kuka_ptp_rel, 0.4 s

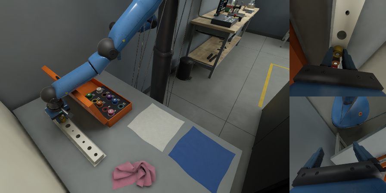R joints -3 -41 137 0 -96 3, 191 -210 132, 0 0 -100, 0 100 0, 94. L joints 8 42 29 16 -67 -79, 656 243 56, 11 -23 -97, 90 43 0, 31. Torso joints 845. Base. Camera 468 866 701, -33 -64 -69, -90 43 4

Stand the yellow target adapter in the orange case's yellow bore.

L: PTP_REL {A1 0.00, A2 -0.71, A3 2.42, A4 -0.19, A5 -1.65, A6 0.50}
L: GRIP(0.0)
